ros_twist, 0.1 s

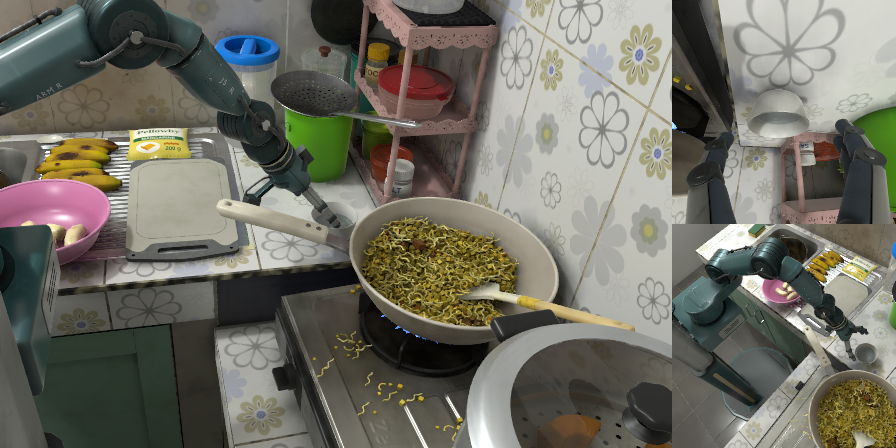R 367 -479 880, 18 -55 -82, 95 31 0, 102, tips 0 -59 123, 10 58 124, -10 58 124. Camera -519 -248 1495, 78 -24 -58, -24 -97 8

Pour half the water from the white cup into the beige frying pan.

twist: {linear: {x: -0.011, y: -0.069, z: -0.097}, angular: {x: 0.00, y: 0.00, z: 0.00}}
gripper: {position: 0.095}
thumb: {thumb_x: 0.000, thumb_y: 0.013, thumb_z: 0.000}
index: {index_x: 0.000, index_y: -0.018, index_z: 0.000}
middle: {middle_x: 0.000, middle_y: -0.018, middle_z: 0.000}
